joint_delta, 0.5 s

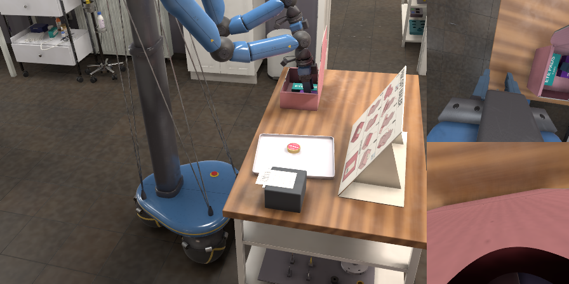R joints -27 27 68 -5 -86 27, 581 13 37, 17 -1 -98, -1 -100 0, 59. L joints 10 7 111 4 -98 -10, 529 279 123, 34 -1 -94, -2 -100 0, 36. Torso joints 763. Base. Camera 738 -1763 990, -26 79 -56, 96 27 -8

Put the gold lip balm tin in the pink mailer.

R528461689504352461500 L499500501499499501500 B500500500
